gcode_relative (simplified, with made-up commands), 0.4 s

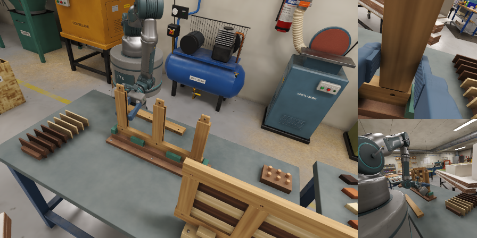R 513 217 920, 97 -3 -25, -3 -100 0, 49. Base. Camera 1137 716 1535, -74 -24 -63, -39 92 10

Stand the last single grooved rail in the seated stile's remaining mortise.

G91 G1 X-0.3 Y0.2 Z-0.8 A0.0 B0.0 C0.0 S40.4
